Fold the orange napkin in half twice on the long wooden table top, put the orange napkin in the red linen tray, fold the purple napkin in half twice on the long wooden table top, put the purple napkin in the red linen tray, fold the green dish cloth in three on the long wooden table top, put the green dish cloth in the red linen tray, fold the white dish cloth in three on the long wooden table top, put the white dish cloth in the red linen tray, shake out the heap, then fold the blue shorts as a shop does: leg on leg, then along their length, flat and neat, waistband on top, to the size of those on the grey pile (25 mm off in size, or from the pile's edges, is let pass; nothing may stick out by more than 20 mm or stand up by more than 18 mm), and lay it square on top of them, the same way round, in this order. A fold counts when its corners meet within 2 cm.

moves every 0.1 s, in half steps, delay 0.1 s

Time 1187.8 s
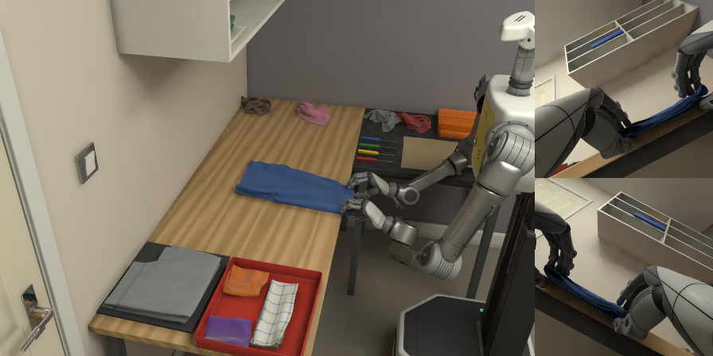C532 R584800702408539504462408509019t515529634i525565635m507564636r489563631e711771732 L574800666417538541538592491017t516467634i525434636m506435635r489434631e630774563

Rt501505500i500495500m500494499r500495500 Lt501495500i500505500m500505500r500505500
R498500508t501505500i500495500m500494499r500494500 Lt501495500i500506500m500506500r500505500
Rt501505500i500494500m500494499r500494500 Lt501495500i500506500m500506500r500505500
Rt501505500i500494500m500494500r500494500 Lt501495500i500507499m500507499r500506500
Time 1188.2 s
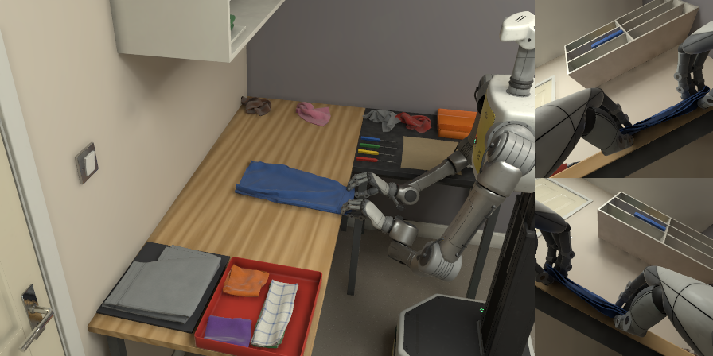C532 R583800702408539504462408509009t516534634i525560636m507559636r489556632e710771732 L574800666417538541538592491007t516462635i525440636m507440636r489440632e630774563

Rt501506500i500493499m500493499 Lt501493500i500508499m500508499r500506500
Rt501507500i500493498m500498499 Lt501495499i499505499m500504498r500506500
Rt501510497i498493497m499494497 Lt503478492i497513495m499509495
Rt503527489i495484493m498488494 Lt505461482i494522490m498515492
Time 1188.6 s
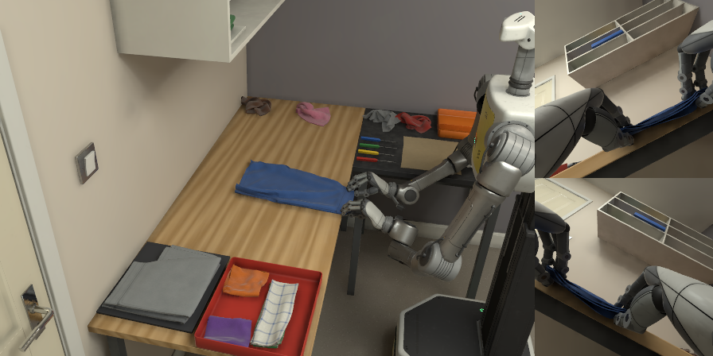C532 R583800702408539504462408509005t516536635i526555636m507558637r489552632e710771732 L574800666417538541538592491004t516462636i526443637m507441637r489447632e630774563

Rt505541479i493476488m498483491 Lt507452473i492528485m498519490
Rt506545476i494472486m499481491 L500502504t507453474i492528486
Rt506544476 Lt507454474
Rt506543477 Lt507455474
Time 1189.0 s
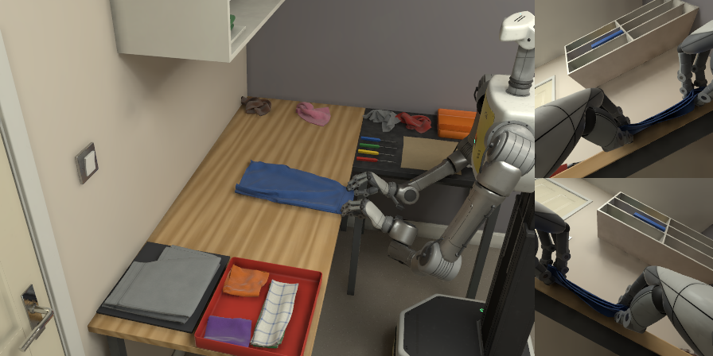C532 R583800702408538504462408509001t517539634i525555636m507557637r489552632e710771732 L574800666417538541538592491001t517459635i526443637m508441637r489449632e630774563

Rt506544476m499481490 Lt507454474
R500504508t506544476 L500500504t507454474
R498498508500500498500t506544476 L498494504498500498500t507454474
R496488508t506544476 L496484504t507454474
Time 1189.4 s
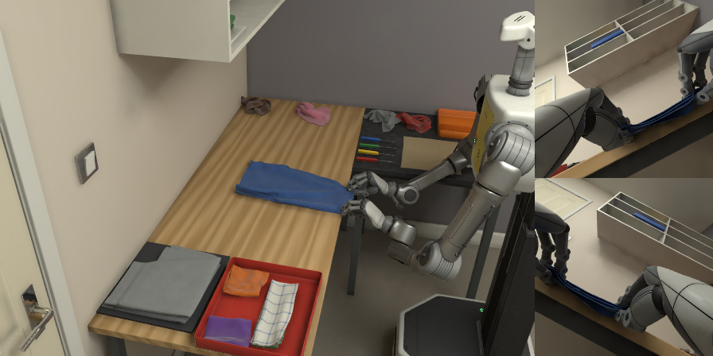C532 R583799702408539504462408509000t517539634i525554636m507556637r489552632e711770732 L574800666417539540538592491000t517459635i526443636m509441637r489449632e630774563

R494476506498500496500t506545476 L494474504498500496500t507455474
R492468504498500494500t506545476 L490466502498500494500t507455474
R488462502498500492500t506545476e510502494 L488462500498502492500t507455474
R482458502498500490500t506545476 L484458500498500490500t507455474
